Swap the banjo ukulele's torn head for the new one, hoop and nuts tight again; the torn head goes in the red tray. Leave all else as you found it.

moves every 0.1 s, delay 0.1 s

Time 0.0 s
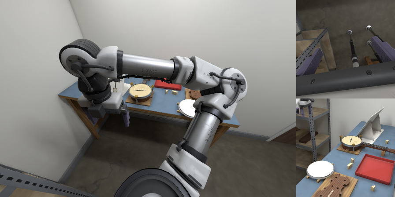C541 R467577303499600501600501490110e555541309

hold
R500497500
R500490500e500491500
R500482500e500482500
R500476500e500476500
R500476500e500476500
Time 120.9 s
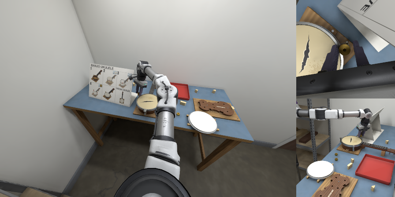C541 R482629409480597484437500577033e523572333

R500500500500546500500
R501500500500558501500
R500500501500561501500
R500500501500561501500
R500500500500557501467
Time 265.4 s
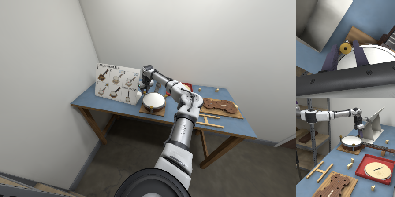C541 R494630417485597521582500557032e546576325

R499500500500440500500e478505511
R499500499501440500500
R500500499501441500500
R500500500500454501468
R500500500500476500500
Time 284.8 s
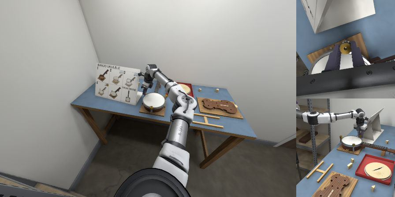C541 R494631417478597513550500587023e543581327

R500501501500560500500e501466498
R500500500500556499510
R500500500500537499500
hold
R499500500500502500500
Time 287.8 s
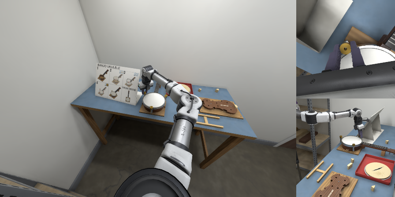C541 R494631417490597524592500540022e545575325

R500500500500515500500
hold
R500500500500496500500
R499500500500476500500e504502498
R499500500499454500500
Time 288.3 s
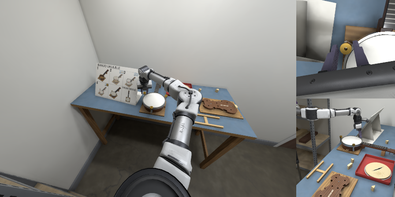C541 R494631417497596526600500510032e544571326

R500500500499442501500
R500500499500440501500e497514503
R499501499500440501500
R499500500500440500500
R499500500500440501500e468506514
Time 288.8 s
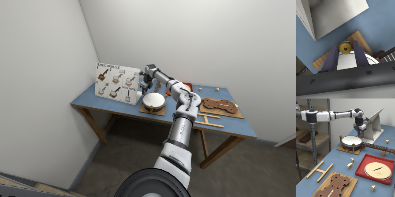C541 R494630417478597513551500586032e543576326

R500500500500441501500
R501500499501454500468
R500501499501476500500
hold
hold
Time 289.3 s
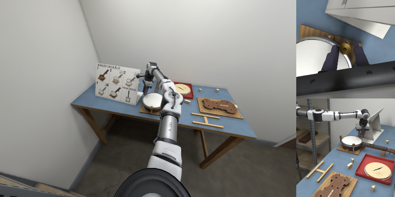C541 R494631416475597493470500595032e528579332

hold
hold
hold
hold
R499500501500500500500
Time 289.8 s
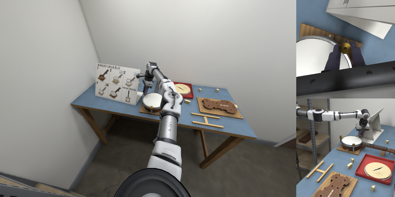C541 R494631416475597492470500595023e528579333

hold
R499500501500512500500
R499500502500534499500
R499500502500551499500
R499501502500559500500
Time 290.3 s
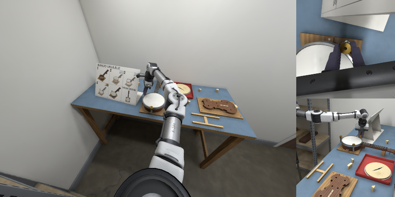C541 R494631417475597500499500600023e533580331

R499501501501560500500
R499501501501561500500
R499501501500560500500e509471495
R500501501500560500500
R500500501500557500500
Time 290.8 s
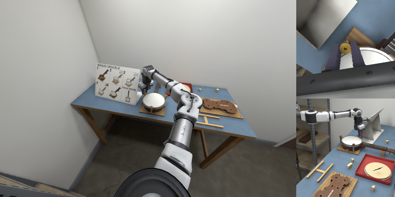C541 R494631417487597522587500550023e546577325

R500500500500537500500
hold
R499500500500502500500
hold
R499500500500500500510
hold
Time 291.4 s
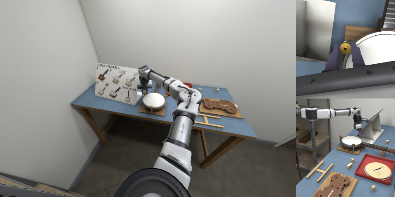C541 R494630417498597526600500508023e544571326

hold
hold
R500500500500496500500e501497499
R500500500500476500500e505503498
R500500500500455500500
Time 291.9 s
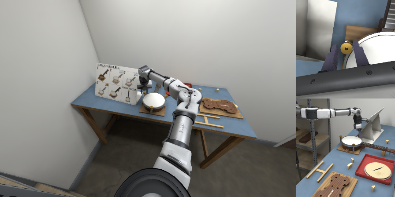C541 R493631417496597526599500513033e544571326

R500501500500443501500e503513500
R500501500500440501500
R499500500500439501500
R499500500500439501500e477510511
R500500500500440500500
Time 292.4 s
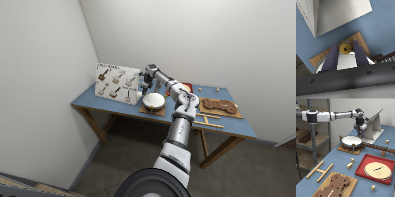C541 R494631417476597510541500591033e543577326

R500499500501441500500
R500501499500454500467
R500500499500477500500
hold
R501499500501499500500
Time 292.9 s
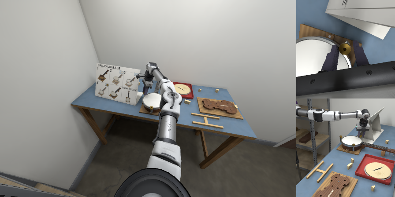C541 R494632416475597492470500595028e527579333

hold
hold
R500500502500513500500
R499500502500535499500
R499500502501552499500
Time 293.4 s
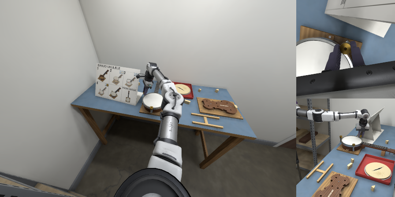C541 R494632416475597495481500598022e529580332

R500501502501558500500
R500501502500560500500
R500501501500561500500
R500501501500561500500e512470492
R500501501500560500500
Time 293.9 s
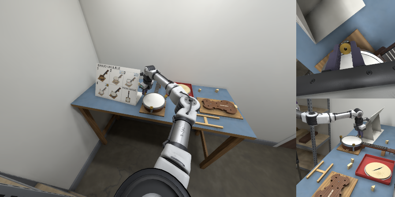C541 R494631417483597519575500566022e545581326

R500501500500556499510
R500500500500537499500e494488501
hold
hold
R500500500500496500500
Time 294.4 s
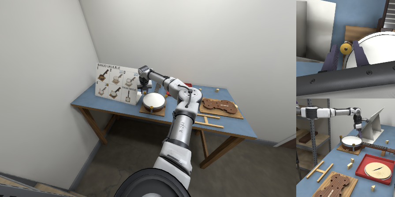C541 R494631417498597526600500508032e544570326

R499501500500476500500
R499501500499454501500
R500500500499442501500e503513499
R500500500500440501500
R499500499501440500500
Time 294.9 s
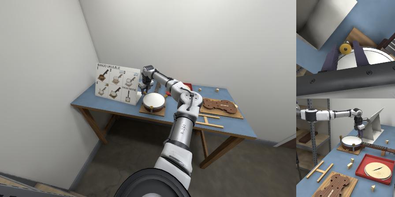C541 R494631417483597519575500566032e545574325

R499501499500440501500e478512511
R499500500500440500500
R500500500500441500500
R500500499500454500468
R500500500500476501500
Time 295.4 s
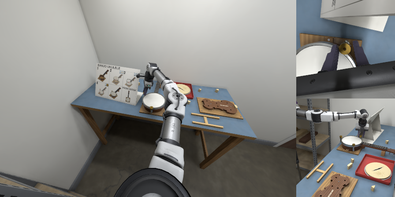C541 R494632417475597495481500598032e533579331

hold
hold
hold
hold
R500500502501513499500
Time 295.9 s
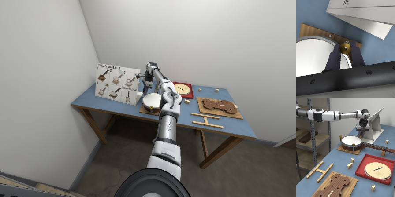C541 R494632416475596492469500595022e527580333

R499500502501534499500
R499500502501551499500
R499500502500559500500
R499500502500561500500
R500500501500561500500
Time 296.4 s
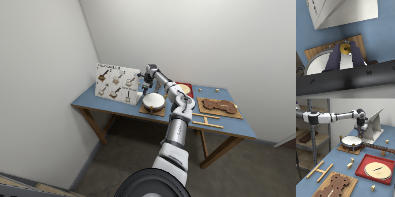C541 R494632417477597510540500592022e540581328

R500500501501561500500e511468494
R500500501501561500500
R500500500500557500500e494475501
R500500500500538500500
hold
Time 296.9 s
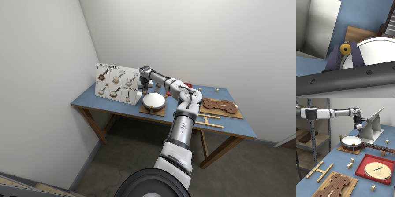C541 R494631417496597526599500515022e545571325

hold
hold
R499500499500501500513
hold
hold
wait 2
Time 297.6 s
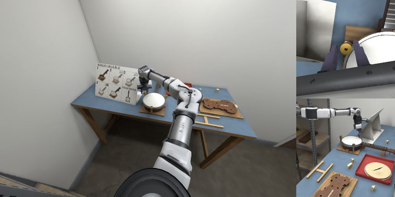C541 R494631417498596526600500509035e544570326

hold
R500493500
R500480500
R506469493500500500515e507483494
R517465482e520477485
R526465472
